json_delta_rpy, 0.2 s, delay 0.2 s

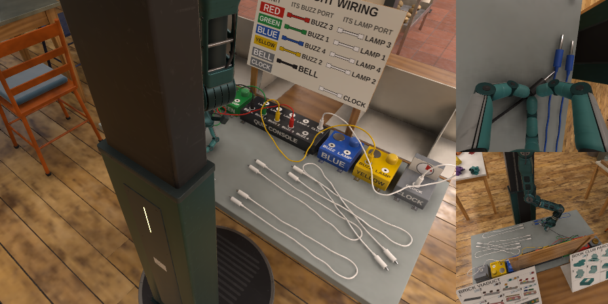R 146 124 6, -41 -32 -86, -87 42 26, 12, tips 0 -13 136, 14 8 136, -11 7 136. Base. Camera -417 -411 781, 57 43 -70, 60 -80 1

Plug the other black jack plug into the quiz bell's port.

{"arm": {"grip": 0.00, "thumb": {"thumb_x": 0.0, "thumb_y": 4.8, "thumb_z": -2.6}, "index": {"index_x": -3.9, "index_y": -3.0, "index_z": -3.0}, "middle": {"middle_x": 1.2, "middle_y": -0.7, "middle_z": -3.5}}}
